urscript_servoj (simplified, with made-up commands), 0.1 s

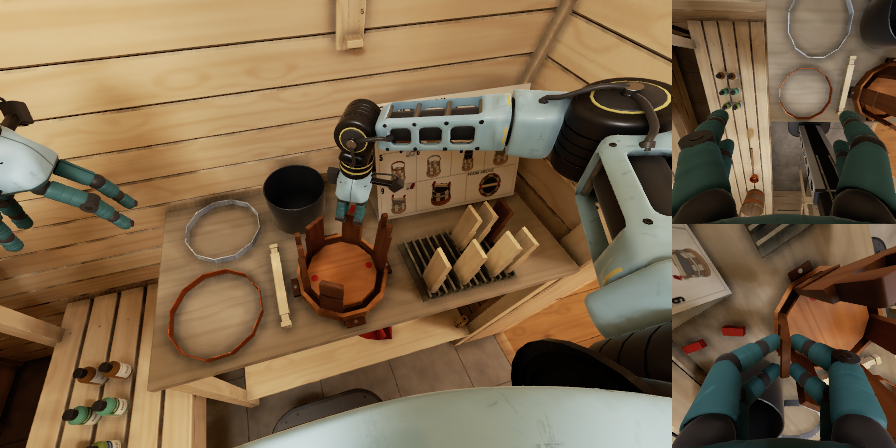R joints 92 39 -106 96 -89 76 86, 482 -154 963, -2 0 -100, -88 48 2, 7, tips 19 -10 131, 19 13 130, -19 12 131, -19 -11 131. L joints 116 62 -100 110 106 -98 137, 434 265 1153, 0 0 -100, 0 -100 0, 112, tips 19 66 131, 19 -66 131, -19 -66 131, -19 66 131. Torso joints 771. Base. Head -15 54. Camera 123 -18 1461, 56 -15 -81, -26 -96 0
right: servoj([1.6112, 0.6819, -1.8484, 1.6835, -1.5521, 1.3198, 1.4948])
right: rq_move(239)
right: set_thumb([0.019, -0.010, 0.131])
right: set_index([0.019, 0.013, 0.130])
right: set_middle([-0.019, 0.012, 0.131])
right: set_ring([-0.019, -0.011, 0.131])
left: servoj([2.0289, 1.0883, -1.7474, 1.9117, 1.8479, -1.7173, 2.3961])
left: rq_move(0)
left: set_thumb([0.019, 0.066, 0.131])
left: set_index([0.019, -0.066, 0.131])
left: set_middle([-0.019, -0.066, 0.131])
left: set_ring([-0.019, 0.066, 0.131])
set_torso([0.771])
set_base([0.000, 0.000, 0.0000])
set_head([-0.2663, 0.9482])

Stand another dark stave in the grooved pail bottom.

right: servoj([1.6149, 0.6870, -1.8464, 1.6870, -1.5490, 1.3237, 1.4928])
right: rq_move(221)
right: set_thumb([0.019, -0.015, 0.131])
right: set_index([0.019, 0.018, 0.130])
right: set_middle([-0.019, 0.017, 0.131])
right: set_ring([-0.019, -0.017, 0.131])
left: servoj([2.0298, 1.0889, -1.7469, 1.9121, 1.8485, -1.7182, 2.3963])
set_base([0.000, 0.000, -0.0001])
